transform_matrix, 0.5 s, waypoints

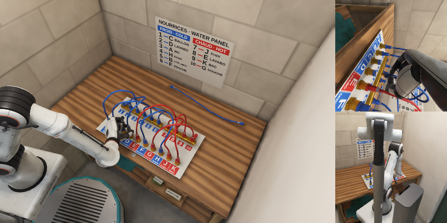R 435 -349 115, 75 -41 -53, 50 87 4, 2, tips 24 49 156, 26 80 158, 9 64 89, -14 61 80, -31 60 72. Base. Camera -137 -713 1124, 58 14 -80, 24 -97 0
matrix: -0.440 0.498 0.748 0.435 0.290 0.867 -0.406 -0.349 -0.850 0.039 -0.526 0.115; gripper: 0.002; thumb: 0.024 0.049 0.156; index: 0.026 0.080 0.158; middle: 0.009 0.064 0.089; ring: -0.014 0.061 0.080; little: -0.031 0.060 0.072
base: 0.000 0.000 0.000

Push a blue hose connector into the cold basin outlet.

matrix: -0.443 0.497 0.746 0.433 0.293 0.867 -0.403 -0.352 -0.847 0.040 -0.530 0.099; gripper: 0.000; thumb: 0.028 0.075 0.140; index: 0.031 0.058 0.144; ring: -0.015 0.060 0.079; little: -0.030 0.059 0.072
